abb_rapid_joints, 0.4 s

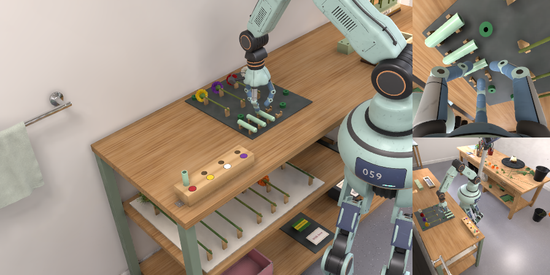R joints 99 41 107 14 36 58, -100 -469 59, 2 5 -100, -98 -19 -3, 36, tips 0 -26 147, 23 13 147, -22 13 147. Torso joints 273. Base. Camera 1223 197 1001, -67 -46 -59, -51 86 -10
MoveAbsJ [99.0,41.2,107.5,14.5,36.2,57.5], vmax, fine, tool0;
g_MoveTo 35.9;
Set_thumb [0.0,-25.9,146.6];
Set_index [22.7,13.4,147.0];
Set_middle [-22.1,12.8,146.7];
Set_torso [273.4];
Set_base [0.0,0.0,0.0];

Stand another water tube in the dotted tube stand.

MoveAbsJ [98.6,43.5,108.0,15.6,33.5,57.1], vmax, fine, tool0;
Set_thumb [0.0,-26.3,146.7];
Set_index [22.6,13.5,147.0];
Set_middle [-22.1,12.9,146.0];
Set_base [0.0,0.1,0.0];
